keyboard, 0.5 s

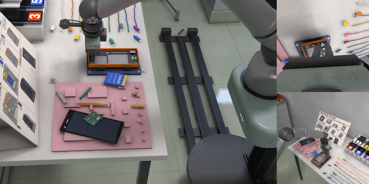R -87 885 1032, -2 95 31, -9 -31 95, 17. Camera 918, 6 72 69, 100 -8 0

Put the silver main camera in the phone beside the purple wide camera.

> d1 r18 s11 q1
